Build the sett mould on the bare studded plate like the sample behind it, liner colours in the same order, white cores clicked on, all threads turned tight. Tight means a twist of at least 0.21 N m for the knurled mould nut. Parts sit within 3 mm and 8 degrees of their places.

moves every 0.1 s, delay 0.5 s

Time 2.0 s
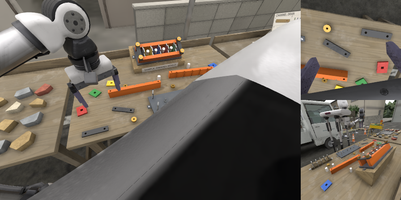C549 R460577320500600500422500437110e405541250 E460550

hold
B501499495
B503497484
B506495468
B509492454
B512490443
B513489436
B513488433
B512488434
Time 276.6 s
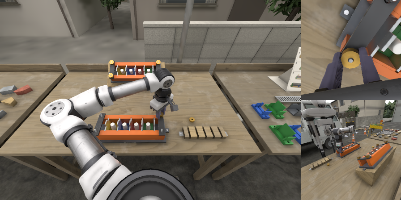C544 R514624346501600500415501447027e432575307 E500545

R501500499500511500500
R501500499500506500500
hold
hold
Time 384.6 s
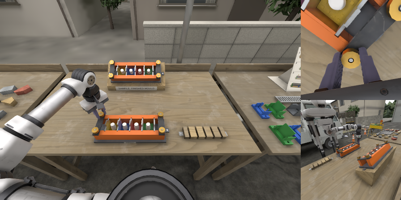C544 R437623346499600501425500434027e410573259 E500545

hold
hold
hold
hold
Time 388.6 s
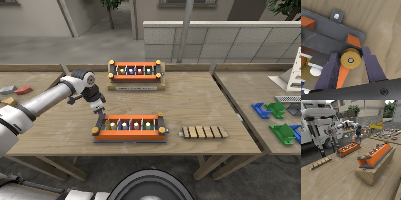C544 R437623346500600500441500581027e412558259 E500545

hold
R500500500500522500500
R500500500500544500500
R500500500500551500500
R500500501500552500500
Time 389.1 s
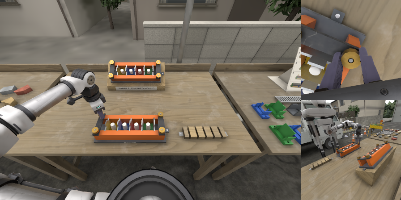C544 R437623346500600500440500580027e412558259 E500545

R500500501499552500500
R500500501499552500500
R500500501499553500500e498511501
R500500501499553500500
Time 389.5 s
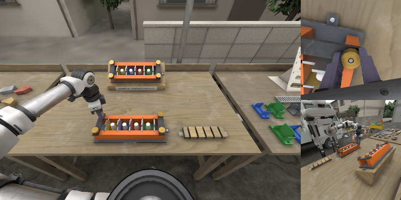C544 R437623346500600500478500597027e412560259 E500545

R500500501500552500500
R500500501500552500500
R500500501500553500500
R500500501499553500500
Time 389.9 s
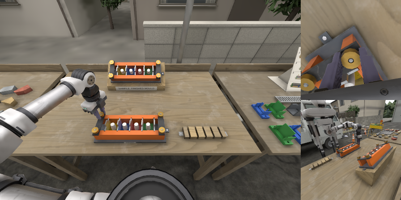C544 R437623347500600500553500585027e411564259 E500545

R501500501499552500500
R501500501500552499500e499510501
R501500501500552499500
R501500501500552499500
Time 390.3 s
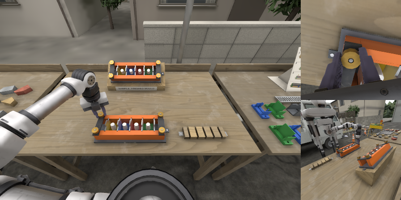C544 R437623347499600500597501523027e411567259 E500545

R501500501500553500500
R501500501499553500500
R501500501499552500500
R501500501499552499500
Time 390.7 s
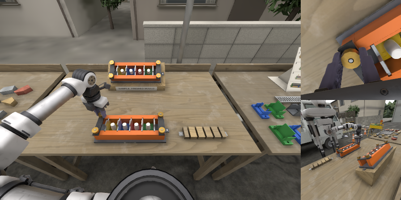C544 R437624347499600500585501447027e411570260 E500545

R501500501499553499500e500506502
R501500501500553499500
R501500500500552500500
R501500500500552500500
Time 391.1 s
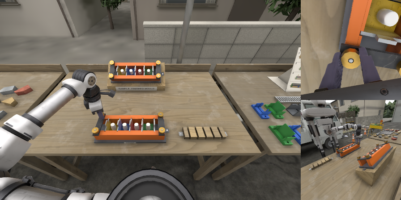C544 R437624347499600500523500403027e410572260 E500545

R501500500499553500500
R501500500499553500500
R501500500499552500500e500506502
R501500500499549500511
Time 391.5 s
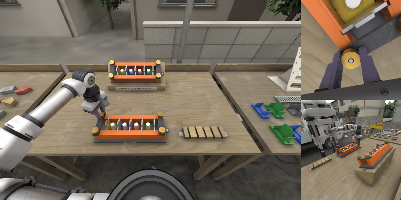C544 R437623346499600500447500415027e410573260 E500545

R501500500500531500500
R501500500500511500500
hold
R500500500499496500500
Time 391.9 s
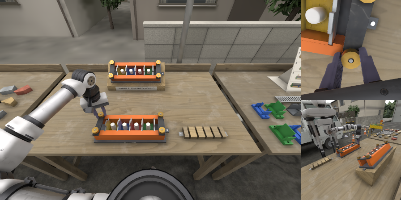C544 R437623346499600501403499477027e410575260 E500545

R500500500500478500500
R500500500500459500500
R500500500500450500500
R500500501501448500500
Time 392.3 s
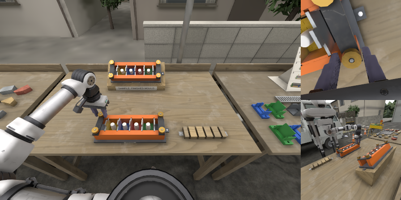C544 R437623346499600501401499514038e410575260 E500545

R500500501501448500500
R500500500500448500500
R500500500500448500500e500498500
R500500501500448500500
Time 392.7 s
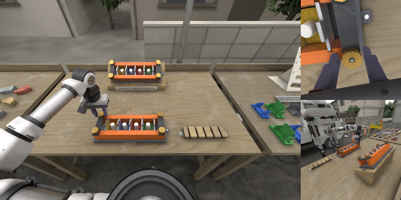C544 R437623346499600500404499474038e410574260 E500545

R500500501500448500500
R500500500500448500500
R500500500501448500500
R500500500501448501500
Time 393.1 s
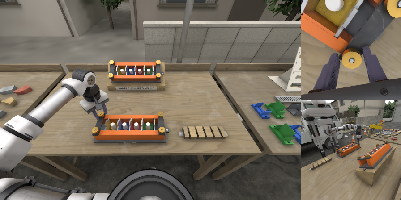C544 R437623347499600500450500413038e410573260 E500545

R500500500500448501500e500498500
R499500501500448500500
R499500501500448500500
R499500500500448500500
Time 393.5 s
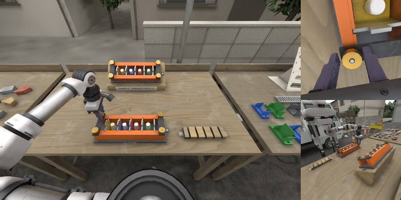C544 R437623347500600500526500403038e410571260 E500545

R500500500501448500500
R500500500501448500500
R499500499500448500500
R499500499500447500500
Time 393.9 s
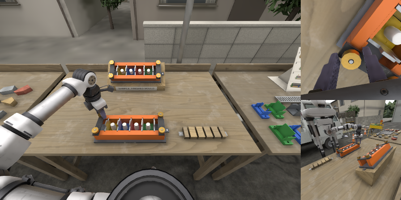C544 R437623347499600500586500449038e411569260 E500545

R500500500500447501500
R500500500500448501500
R500500499500449500500
R500500499501448500500e500497497
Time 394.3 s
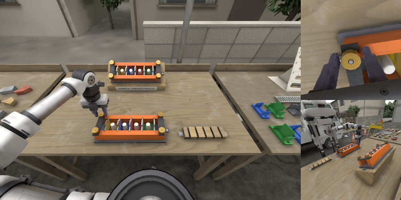C544 R437623347500600500597500525038e411567260 E500545

R500500499501448500500
R500500500500448500500
R500500500500448500500
R501500500500451500477
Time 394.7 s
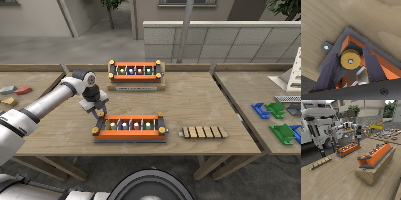C544 R437623347500600500551500586038e411563259 E500545

R501500499500468500500
R500499500500487500500
R500500500500497500500
hold
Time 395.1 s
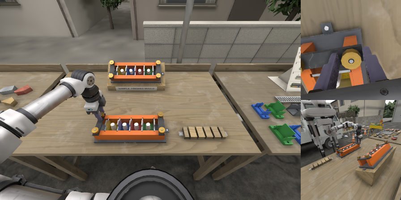C544 R437624347500600500476500597038e412560259 E500545

hold
hold
hold
R500500500500521500500
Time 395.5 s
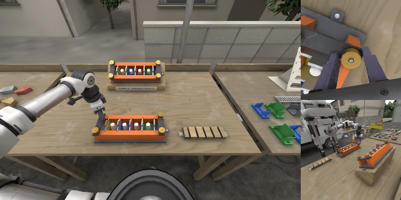C544 R437623346500600500440500580028e412558259 E500545

R500500500500543500500
R500500501500551500500
R500500501500551500500
R500500501500551500500e498511500
R500500501500552500500
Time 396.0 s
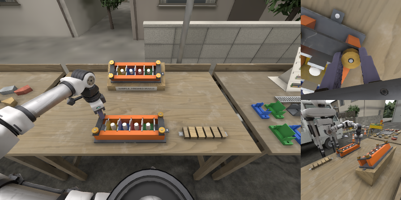C544 R437623346500600500450500587027e412559259 E500545

R500500501500552500500
R500500501500551500500
R500500501500551500500
R500500501500552500500
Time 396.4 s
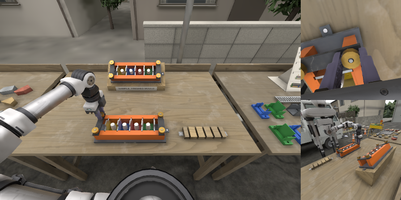C544 R437623347500600500524500597027e411563259 E500545

R500501501500552500500
R501501501500551500500e499510502
R501501501500551500500
R501501501500552500500
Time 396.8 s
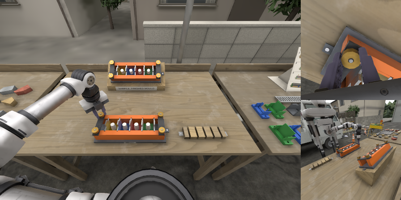C544 R437623347500600501585500552027e411566259 E500545

R501501501500552500500
R501501501500551500500
R501501501500551500500
R501501501500552500500
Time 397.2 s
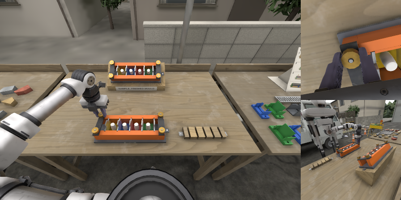C544 R437624347500600501598500478027e411569259 E500545

R501501501500552500500e500506502
R501501501500552500500
R501501501500552500500
R501501501500551500500
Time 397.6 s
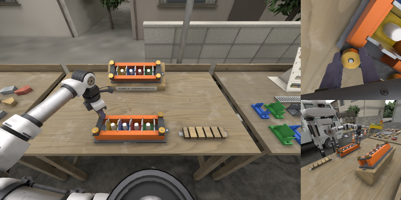C544 R437624347500600501555500416027e410571259 E500545

R501501500500551500500
R501501500500551500500e500505501
R501501500500546500500
R501501500500539500500
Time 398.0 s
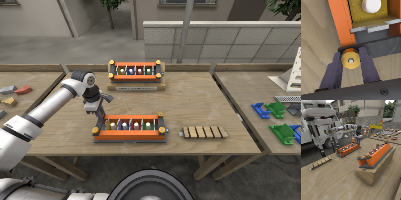C544 R437624346500600500480501402027e410573260 E500545

R501501500500531500500
R501501500500524500500
R501501500500517500500
R501501500500511500500
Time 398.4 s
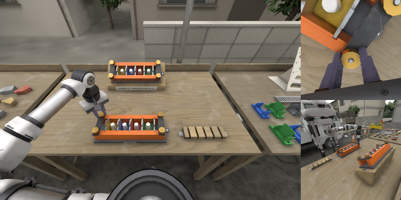C544 R437623346500600500420500440027e410574259 E500545

R501501500500506500500
hold
hold
R501501500500505500500
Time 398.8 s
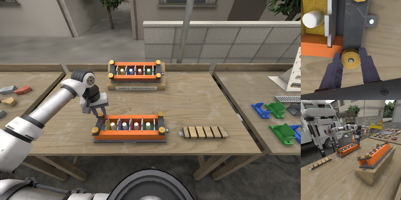C544 R437623346500600500404500473027e410575259 E500545

R501501500500508500500
R501501500500507500500
hold
hold
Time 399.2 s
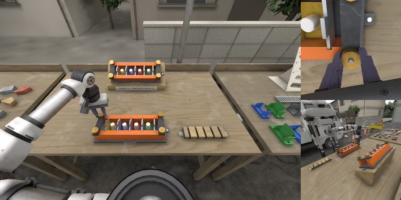C544 R437623346500600500402500478027e410575260 E500545

R501501500500501500512
hold
hold
hold
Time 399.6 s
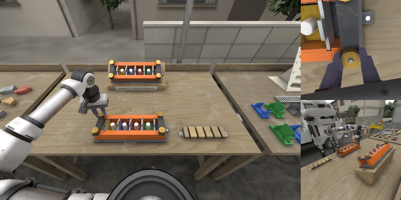C544 R437623346500600500401500486027e410575260 E500545

hold
R500500500
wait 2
R500486500
R500471499
R500459495
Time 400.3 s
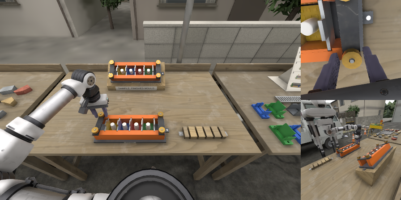C544 R437623346500600500401500487039e410575260 E500545

R499452490500500500531e503464491
R499450484e505459486
R500452481e504471484
R500461482e503483487
R499471487e503486491
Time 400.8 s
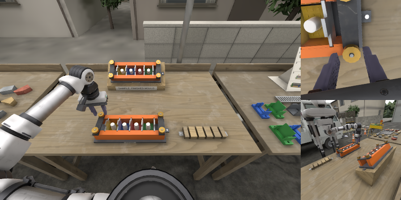C544 R437615346500600500401500487039e411569259 E500545

R500484493
hold
hold
hold
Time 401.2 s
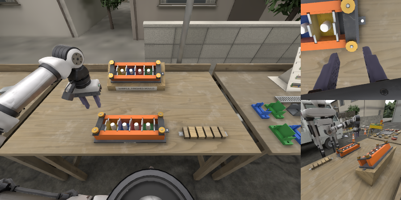C544 R437594339500600501401500487039e412556253 E500545

hold
hold
hold
hold
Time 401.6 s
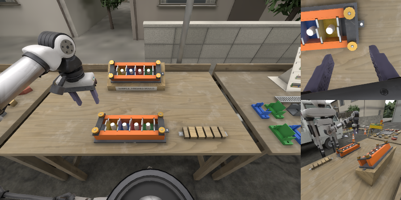C544 R437589336500600501401500487070e413554251 E500545

hold
hold
hold
hold
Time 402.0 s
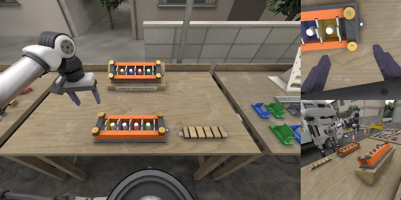C544 R437589336500600500401500487070e413554252 E500545

hold
hold
hold
hold
